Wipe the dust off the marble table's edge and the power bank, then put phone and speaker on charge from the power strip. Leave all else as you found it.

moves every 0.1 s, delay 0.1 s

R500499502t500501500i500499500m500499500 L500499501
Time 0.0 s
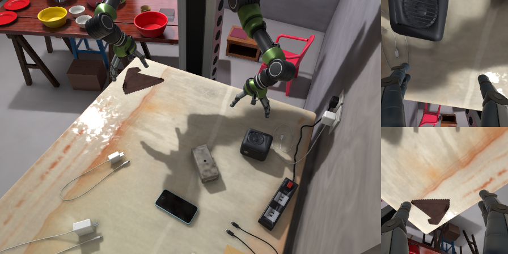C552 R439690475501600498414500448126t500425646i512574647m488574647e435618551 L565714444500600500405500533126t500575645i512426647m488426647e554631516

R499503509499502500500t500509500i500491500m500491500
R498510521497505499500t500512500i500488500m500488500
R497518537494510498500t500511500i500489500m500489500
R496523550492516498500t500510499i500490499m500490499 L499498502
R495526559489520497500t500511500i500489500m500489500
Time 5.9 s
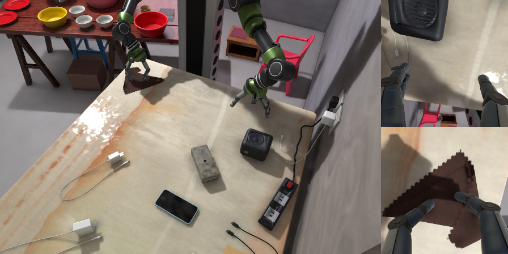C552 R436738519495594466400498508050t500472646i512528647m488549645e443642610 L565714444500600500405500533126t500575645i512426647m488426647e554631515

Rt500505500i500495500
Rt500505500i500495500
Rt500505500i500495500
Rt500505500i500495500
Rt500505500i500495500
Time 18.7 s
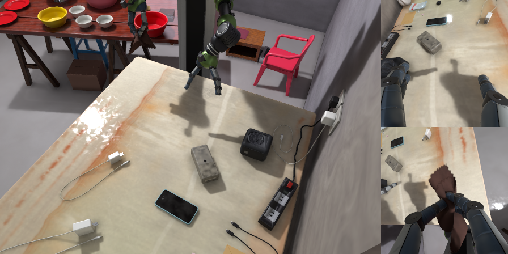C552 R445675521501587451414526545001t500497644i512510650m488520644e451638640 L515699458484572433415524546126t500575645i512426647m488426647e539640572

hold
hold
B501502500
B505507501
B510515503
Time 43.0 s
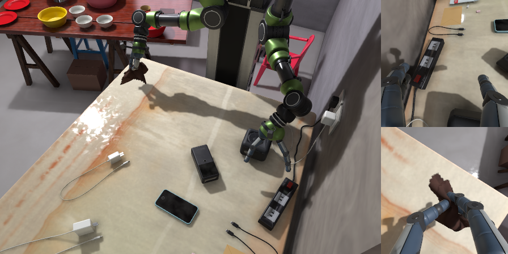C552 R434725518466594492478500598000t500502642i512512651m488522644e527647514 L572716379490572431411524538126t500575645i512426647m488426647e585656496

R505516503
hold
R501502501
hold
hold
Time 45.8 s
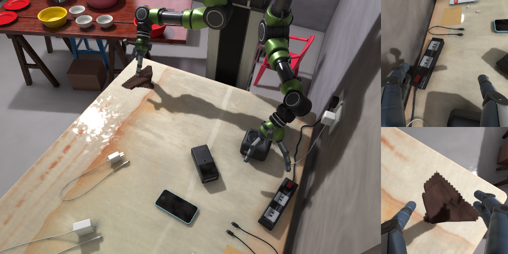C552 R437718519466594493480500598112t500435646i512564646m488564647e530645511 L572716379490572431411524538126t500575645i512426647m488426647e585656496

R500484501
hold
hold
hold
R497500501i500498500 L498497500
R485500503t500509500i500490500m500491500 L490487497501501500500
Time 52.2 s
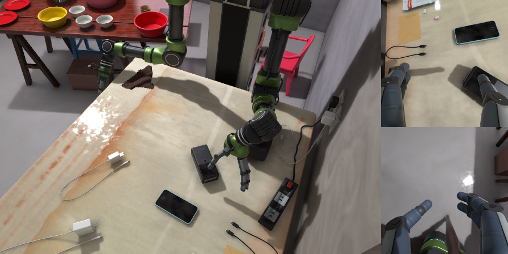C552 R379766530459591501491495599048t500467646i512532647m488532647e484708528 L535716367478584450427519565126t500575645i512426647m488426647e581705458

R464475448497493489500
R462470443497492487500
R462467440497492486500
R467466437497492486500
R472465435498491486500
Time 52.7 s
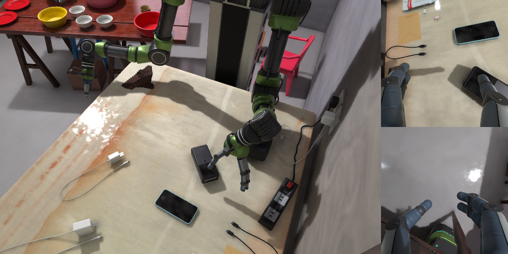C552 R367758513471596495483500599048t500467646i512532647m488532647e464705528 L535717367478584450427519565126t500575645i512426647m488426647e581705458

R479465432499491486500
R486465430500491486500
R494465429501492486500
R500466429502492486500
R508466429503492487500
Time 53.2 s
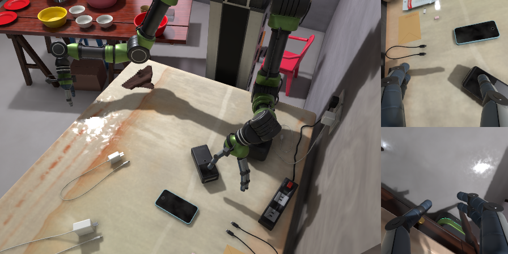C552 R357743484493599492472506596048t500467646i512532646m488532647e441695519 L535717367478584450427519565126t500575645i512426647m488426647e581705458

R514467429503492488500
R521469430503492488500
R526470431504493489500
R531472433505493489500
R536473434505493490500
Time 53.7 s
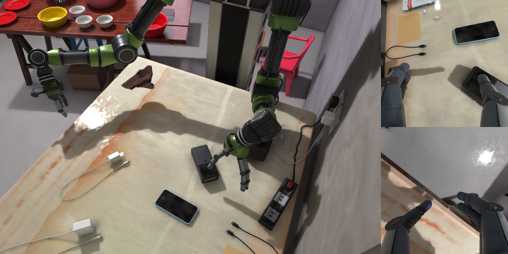C552 R362731456511599497463507593048t500467646i512532647m488532647e430685505 L535717367478584450427519565126t500575645i512426647m488426647e581705458

R540475436505493491500
R544476438505493491500
R548478440506494492500
R551480442506494492500
R555483444506494492500
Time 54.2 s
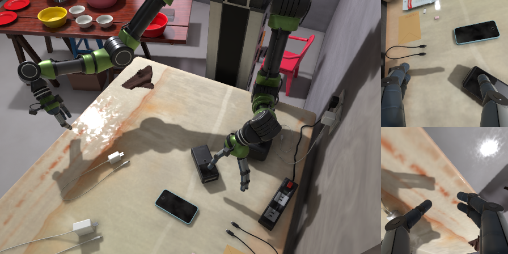C552 R377722430523597506455506589048t500467646i512532646m488532647e428677490 L535717367478584450427519565126t500575645i512426647m488426647e581705458

R557486447506494493500
R560489449507494493500
R562492451507495494500
R564499454506495494500
R563507457505496495500
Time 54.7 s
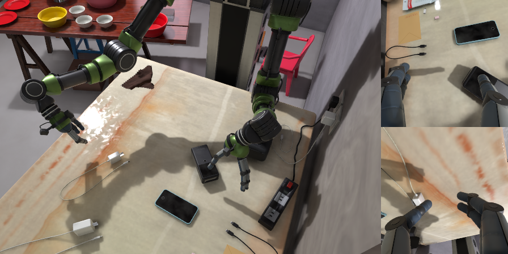C552 R399717409532593517448502586048t500467646i512532646m488532647e434672475 L535717367478584450427519565126t500575645i512426647m488426647e581705458

R553515464504497497500
R541518471502498498500
R525514482
L500499501
R505503498
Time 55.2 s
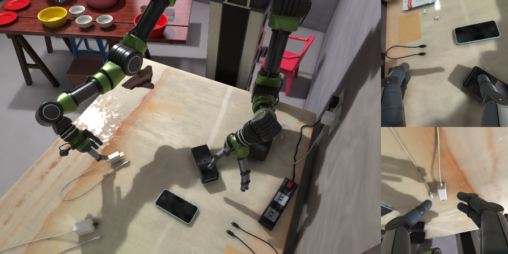C552 R418721394535591524445500583048t500467646i512532646m488532647e441668466 L535717367478584450427519565126t500575645i512426647m488426647e581705458

hold
hold
R501500501
R502502502
R505511505
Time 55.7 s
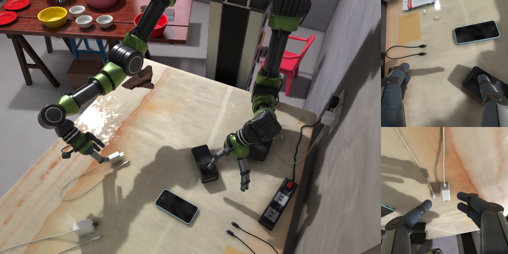C552 R419723394535591523445500583048t500467646i512532646m488532647e441668465 L535717367478584450427519565126t500575645i512426647m488426647e581705458

R510522509
R512528511
R513529511
R512528510
R511525508
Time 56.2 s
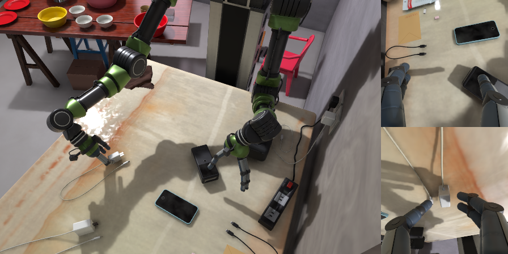C552 R423731396536591523445500583048t500467646i512532646m488532647e444673468 L535717367478584450427519565126t500575645i512426647m488426647e581705458

R507518506
hold
hold
hold
R501499501
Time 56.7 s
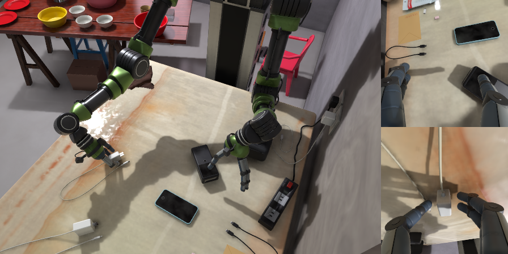C552 R425737398536591523445500583048t500467646i512532646m488532647e446676470 L535717367478584450427519565126t500575645i512426647m488426647e581705458

hold
Rt500505500i500496500m500496500
Ri500495500m500495500
Rt500505500m500495500
Rt500505500i500495500m500495500
Rt500505500i500495500m500495500
Rt500505500i500495500m500495500
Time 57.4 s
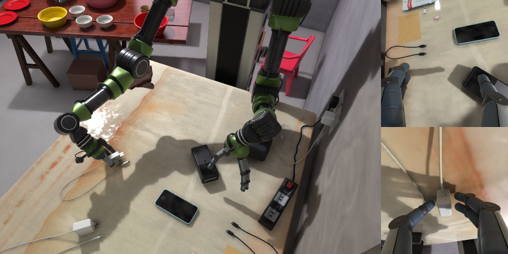C552 R425737398535591523445500583035t500474646i512526646m488526647e446676470 L535717367478584450427519565126t500575645i512426647m488426647e581705458

Rt500506500i500495500m500495500
Rt500505500i500495500m500495500
Rt500505500i500495500m500495500
Rt500506500i500495500m500495500
Rt500501500i500498500m500499500
Rt500511495i500492497m500492497
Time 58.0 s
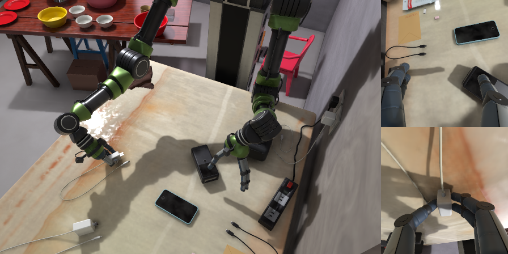C552 R425737398535591523445500583022t500481646i512520647m488519647e446676470 L535717367478584450427519565126t500575645i512426647m488426647e581705458

Rt500521490i500484494m500484494
Rt500529484i500478490m500477490
R501497501t500527486i500478490 L499498502
R501488501i500477490m500477490 L491490509500500501500
R500477501m500476490 L481480517501500502500
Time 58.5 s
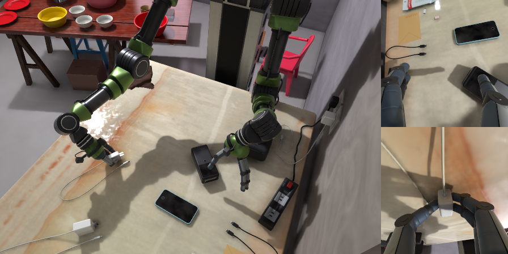C552 R425737398535591523445500583017t500484644i512519646m488519646e446676470 L535717367478584450426519565126t500575645i512426647m488426647e581705458

R500465501 L470470526501500503500
R500458501 L462463532502500503500
R501459502 L457459536503500504500
R501466502 L456457537503501504500
R501478501 L455456537504501505500
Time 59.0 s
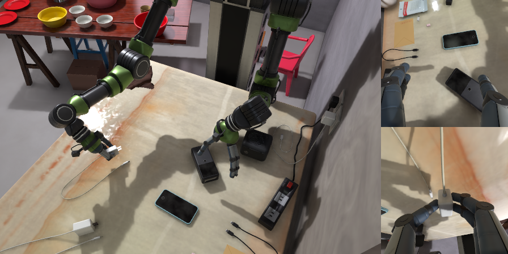C552 R425727398535591523445500583017t500484644i512519646m488519646e446677470 L525707375476584451426517565126t500575645i512426647m488426647e578705458

L456457537504501506500
L455456538505501507500
L456457538505501507500
L456456538506501508500
L456457538506501508500
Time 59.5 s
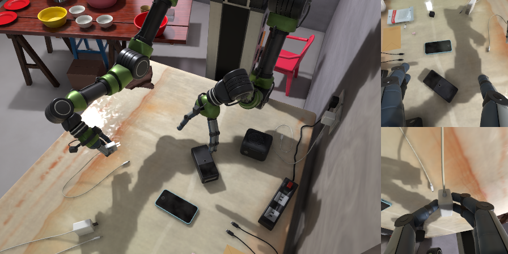C552 R425720398535591523445500583017t500484644i512519646m488519646e446677470 L506689391469584456425507566126t500575645i512426647m488426647e569703454

L456456538507501508500
L455456538507502508500
Rt500525488i500476490 L455456538507502508500
L456456537507502508500
L456456537507502508500
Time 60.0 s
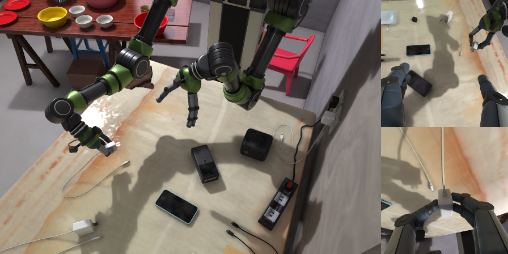C552 R425720398536591523445500583017t500484644i512519646m488519646e446677470 L488672406460584464426493567126t500575645i512426647m488426647e557697449

L456456537508503508500
L456456538508503507500
L456456538507503507500
L457456537506502506500
L458458536506502505500
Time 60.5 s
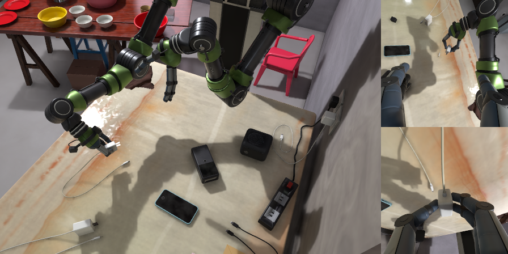C552 R425720398536591523445500583017t500484644i512519646m488519646e446677470 L470655421451583474430480568126t500575645i512426647m488426647e541689446

L464463532505502504500
L471470526504502504500
L482480517
hold
L498495504
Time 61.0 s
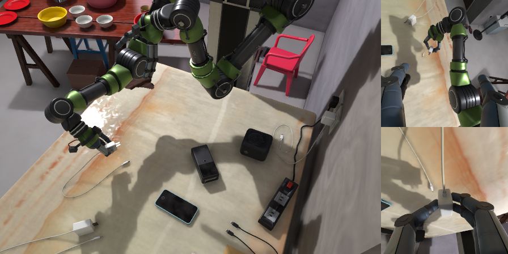C552 R425720398536591523445500583017t500484644i512519646m488519646e446677470 L455641433446582481432472568126t500575645i512426647m488426647e527680448

hold
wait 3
R501498501
hold
L503499500
R502498501
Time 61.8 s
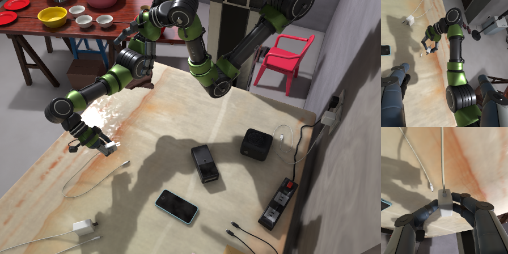C552 R425720398536591523445500583017t500484644i512519646m488519646e446677470 L454640434445582481433471568126t500575645i512426647m488426647e526679448

Rt500524489i500476489m500476489
hold
hold
B500501503
B499502510
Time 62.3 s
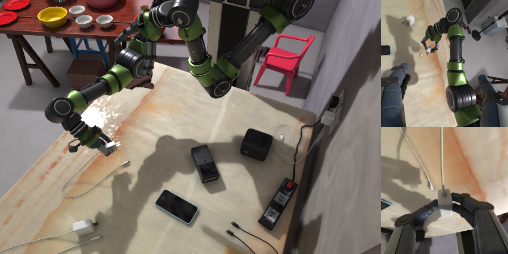C552 R425720398536591523445500583017t500484644i512518646m488518646e446677470 L455640433445582481433471568126t500575645i512426647m488426647e527679448

B497503521
B495505533
B494507544
L503499501 B492509553
B491510561
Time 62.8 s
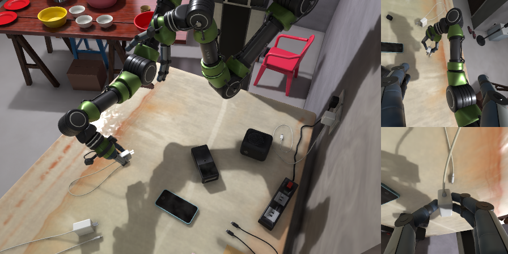C552 R444720386533591527435501576017t500484644i512518646m488518646e454677462 L469640424448582475425471560126t500575645i512426647m488426647e537679447

R501499501500500501500 B490511568
B489512573
B489513576
B489512578
B489512578
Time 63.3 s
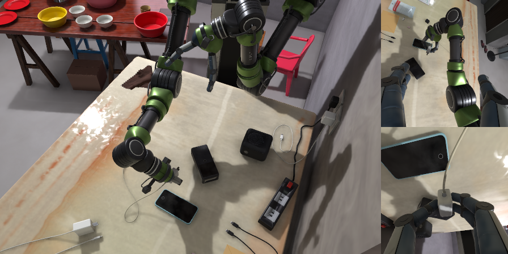C552 R486720368525591534419500559017t500484644i512518646m488518646e480677443 L501640412456582463413471540126t500575645i512426647m488426647e564679451

B489512576
B489512572
R501498501 B490511567
B491510560
B492509552
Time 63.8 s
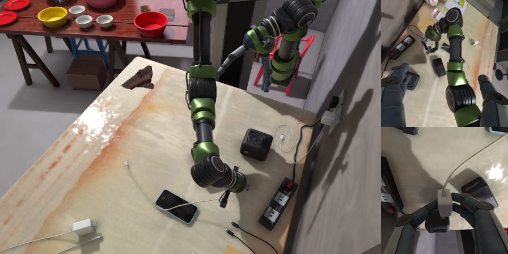C552 R543720361513591540405500532017t500484644i512518646m488518646e513677431 L545640407468582451405471513126t500575645i512426647m488426647e591679462

B494507543
B496505533
B497503521
B499502510
hold
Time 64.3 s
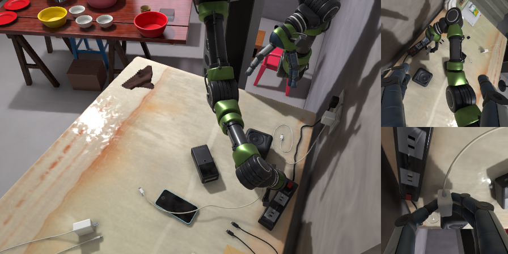C552 R568720363508591541402500519017t500483644i512518646m488518646e531677429 L564640409475582448404471500126t500575645i512426647m488426647e603679470

hold
hold
hold
hold
hold
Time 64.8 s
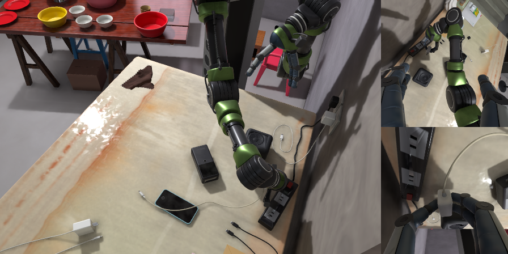C552 R568720363508591541402500519017t500483644i512518646m488518646e532677429 L564640409475582448404471500126t500575645i512426647m488426647e604679471

hold
R502498498495501502500
R504496494490503505500
R506494490482505508500
R507492487476506511500
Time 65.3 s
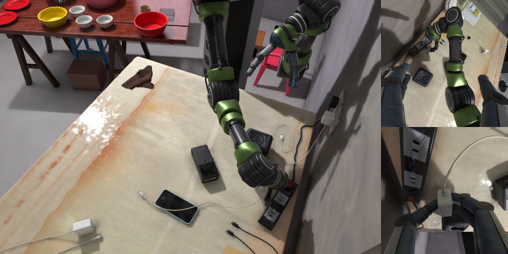C552 R568719362506593536402498521017t500483644i512518646m488518646e532678430 L564640409475582448404471500126t500575645i512426647m488426647e604679471

R509489485470507513500
R509487484466508515500
R509486484464509516500
R509486484463509516500
R509487485463509516500
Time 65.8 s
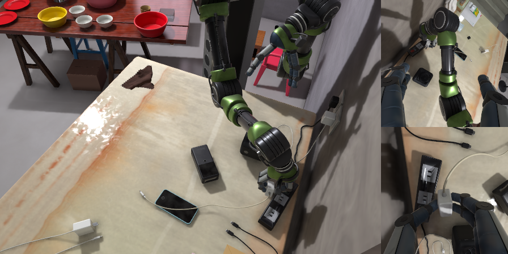C552 R571716355491600500406492532017t500483644i512518646m488518646e536686440 L564640409475582448404471500126t500575645i512426647m488426647e604679471

R509488486462509516500
R508491486462509516500
R508494486462510517500
R508498487463510517500
R508502487463509517500
